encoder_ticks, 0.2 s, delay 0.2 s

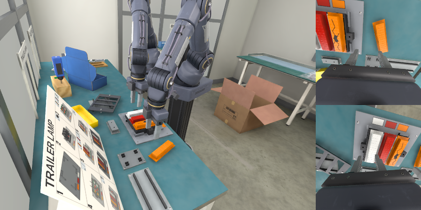R joints -45 58 -8 93 -15 41 54, 411 99 98, 5 1 -100, 2 100 1, 39. L joints -5 44 -27 94 1 41 -31, 496 299 88, 1 -4 -100, 29 96 -3, 59. Torso joints 560. Base. Camera 912 661 525, -66 -56 -50, -68 72 10
1533,2710,1961,3101,1875,2514,2661,39,1986,2546,1746,3113,2060,2514,1691,59,560,0,0,2048

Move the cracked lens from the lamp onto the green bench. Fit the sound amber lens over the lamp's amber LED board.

1478,2843,1956,2840,1959,2676,2809,39,2010,2554,1693,3114,2097,2497,1798,59,560,0,0,2048
